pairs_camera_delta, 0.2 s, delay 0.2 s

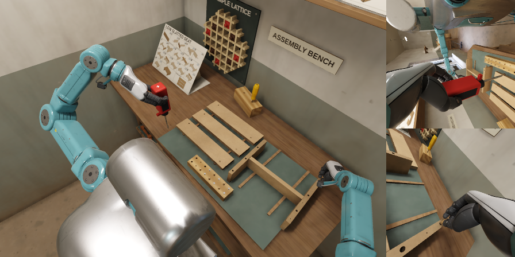R 530 201 915, 3 56 83, 32 -79 52, 0, tips 15 39 124, 24 53 126, 6 52 125. L -112 -112 757, 68 8 73, -51 -66 55, 36, tips 16 -21 124, 23 -72 126, 7 -71 125. Base. Camera 959, 0 -64 -77

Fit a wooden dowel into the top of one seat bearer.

R: position x=-1 y=+1 z=+0 rotation rx=+1.7 ry=+1.2 rz=-0.9 thumb thumb_x=+1 thumb_y=+4 thumb_z=-1 index index_x=-1 index_y=-3 index_z=-1 middle middle_x=+0 middle_y=-1 middle_z=+0 | L: position x=+0 y=+0 z=-1 grip=-15 thumb thumb_x=+4 thumb_y=-36 thumb_z=-13 index index_x=-2 index_y=+20 index_z=-6 middle middle_x=-1 middle_y=+19 middle_z=-7 | base forward=+0 left=+0 turn_left=+0.0
